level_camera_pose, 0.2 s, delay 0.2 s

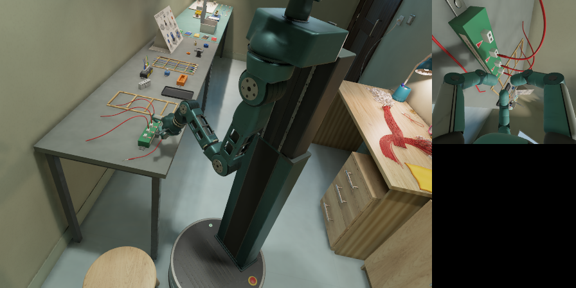R -148 721 998, -60 48 63, -9 -83 55, 26, tips 0 -21 137, 18 11 137, -18 11 136. Base. Camera 1620, 10 62 78, 99 -16 0
R463680500440548563491417555026t500500500i500500500m500500500 B500500500

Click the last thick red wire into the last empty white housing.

R459680493424545547464411527026i499499500
